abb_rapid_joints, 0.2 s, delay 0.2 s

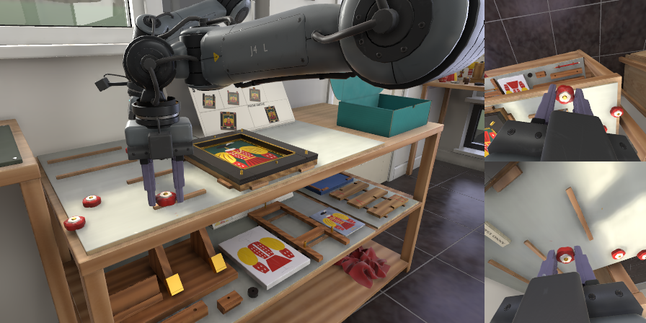R joints 22 40 -60 99 -48 -51 -92, 384 -162 81, 24 9 -97, -35 94 0, 33. L joints -15 12 -46 108 59 -87 94, 241 107 86, 0 0 -100, 96 28 0, 33. Torso joints 626. Base. Camera 106 572 326, 2 -93 -36, -100 -2 -1
T_ROB_R: MoveAbsJ [21.5,39.5,-60.1,98.9,-47.8,-51.3,-91.9], vmax, fine, tool0;
T_ROB_R: g_MoveTo 33.0;
T_ROB_L: MoveAbsJ [-15.1,12.4,-45.8,107.6,58.9,-86.8,94.2], vmax, fine, tool0;
T_ROB_L: g_MoveTo 33.2;
Set_torso [625.5];
Set_base [0.0,0.0,0.0];

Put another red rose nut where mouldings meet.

T_ROB_R: MoveAbsJ [14.2,51.5,-60.2,108.1,-39.3,-50.1,-89.5], vmax, fine, tool0;
T_ROB_R: g_MoveTo 22.2;
T_ROB_L: MoveAbsJ [-8.5,13.3,-67.4,104.2,65.9,-87.1,114.8], vmax, fine, tool0;
T_ROB_L: g_MoveTo 22.2;
Set_base [0.1,0.0,0.0];
